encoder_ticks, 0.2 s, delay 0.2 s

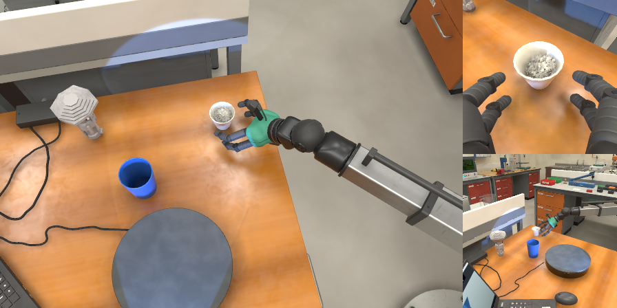R joints 1 150 142 0 -37 90, 1019 -23 36, 80 -2 -60, -2 -100 0, 89, tips 19 -53 147, 18 52 147, -18 52 147, -18 -51 146. Torso joints 608. Camera 738 399 946, 24 -34 -91, -83 -56 -1
2063,150,142,2049,1630,3071,89,19,-53,147,18,52,147,-18,52,147,-18,-51,146,608

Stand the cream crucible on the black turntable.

2063,167,160,2048,1630,3071,61,19,-43,147,18,32,147,-18,33,147,-18,-31,146,608
